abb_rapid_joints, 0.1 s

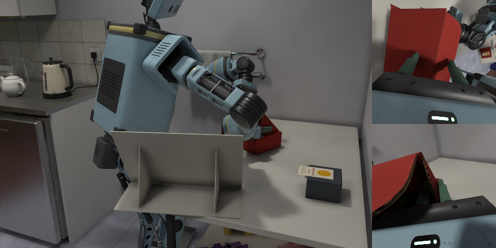R joints 57 69 -94 123 -52 -65 119, 452 -315 110, 99 3 -14, 3 -100 -1, 22. L joints 81 -15 -58 59 77 -92 -18, 423 -201 185, -34 -42 -84, -92 -3 38, 73. Torso joints 478. Base. Camera -614 -1395 641, 49 81 -32, 85 -52 -3
T_ROB_R: MoveAbsJ [57.1,69.1,-94.0,123.4,-51.6,-65.3,118.8], vmax, fine, tool0;
T_ROB_R: g_MoveTo 22.2;
T_ROB_L: MoveAbsJ [80.9,-15.4,-58.1,58.8,77.1,-91.9,-18.0], vmax, fine, tool0;
T_ROB_L: g_MoveTo 73.2;
Set_torso [477.8];
Set_base [0.0,0.0,0.0];

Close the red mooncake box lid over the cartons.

T_ROB_R: MoveAbsJ [54.4,73.9,-98.6,131.2,-56.7,-70.8,118.6], vmax, fine, tool0;
T_ROB_R: g_MoveTo 25.2;
T_ROB_L: MoveAbsJ [80.8,-15.5,-58.2,58.5,77.1,-91.8,-18.0], vmax, fine, tool0;
T_ROB_L: g_MoveTo 73.3;
Set_base [-0.1,-0.2,0.0];
